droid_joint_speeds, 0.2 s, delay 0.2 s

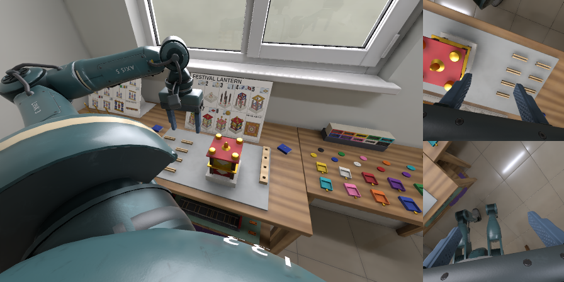R joints 144 48 -113 110 -52 96 -123, 361 -208 382, 0 0 -100, 0 -100 0, 110. L joints 75 101 -60 129 -78 100 -114, 281 407 242, 1 0 -100, -59 81 -1, 70. Torso joints 336. Base. Head 48 42. Camera 85 63 531, 49 56 -67, 75 -66 0

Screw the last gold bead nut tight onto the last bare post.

done
